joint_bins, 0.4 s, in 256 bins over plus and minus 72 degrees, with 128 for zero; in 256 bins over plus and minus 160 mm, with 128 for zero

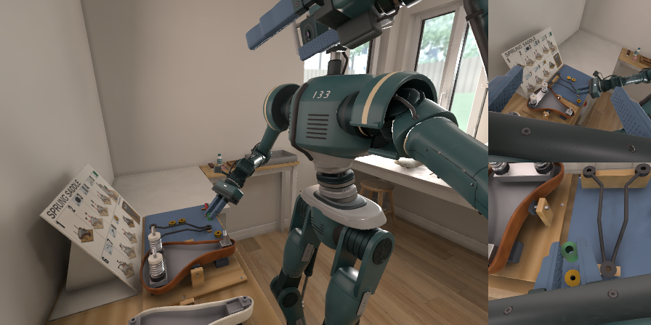R joints -5 44 -38 134 -3 -58 -137, 383 -153 93, 74 23 -64, 30 -95 1, 19. L joints 47 59 14 118 -58 87 -10, 348 245 549, 37 -87 -32, -93 -38 -3, 110. Torso joints 483. Base. Camera 538 553 480, -36 -89 -28, -92 38 -2

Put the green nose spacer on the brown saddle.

140 110 110 134 125 110 116 20 128 128 128 128 128 128 128 255 127 128 128 128
